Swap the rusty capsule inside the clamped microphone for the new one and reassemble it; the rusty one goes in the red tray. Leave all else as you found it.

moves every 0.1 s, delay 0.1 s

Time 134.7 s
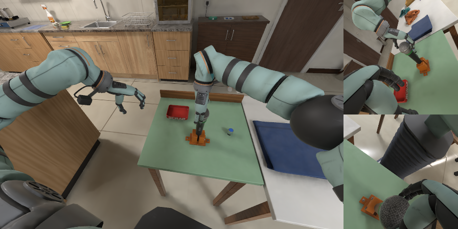C547 R526594341524591533448541425065t513500605i518578606m504578605e564545284 L462577333500600500409500458048t512491604i518431605m504430605e380553289

R499499501501558500500
R499498501500558500500
R499498501500557500500e509515498
R500499501500557501500
R501499502500557501500
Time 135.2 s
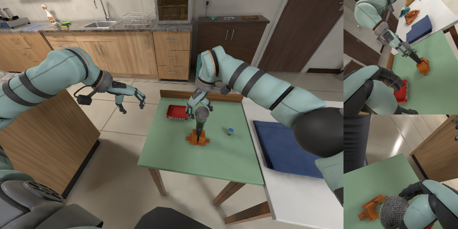C547 R526594341540591494410541512065t513500605i518578606m504578605e570552283 L462577333500600500409500458048t512491604i518431605m504430605e380553289

R502498502501548500500
R501498500501537500500m500499500
R500499499500523500500t500506500i500494500m500493500
Rt500510500i500489500m500488500
R500498498500491500500t500510500i500489500m500488500
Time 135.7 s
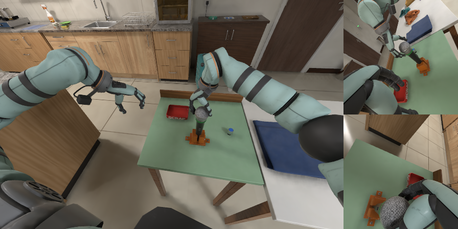C547 R525594341531591473432541560055t513505605i518573606m504573606e573554283 L462577333500600500409500458048t512491604i518431605m504430605e380553289

R500498497500475500500t500509500i500495500m500498500
R500498495500460500500t500505500i500498500m500499499
R501498494500449500500t499515499i500492500m500496499
R501498495500444500500t500524496i500485498m500491498
R501498495500443500500t500522497
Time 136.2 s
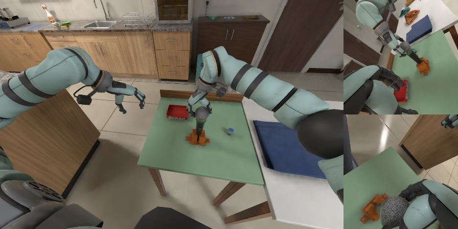C547 R526594341541591503409541495051t514508605i518571606m503571605e569550284 L462577333500600500409500458048t512491604i518431605m504430605e380553289

R502498495500443500500t499524496i499483498m501489498
R502498496500443500500
R503498496500442500500
R503498497500442499500e488491500
R503498498500443499500
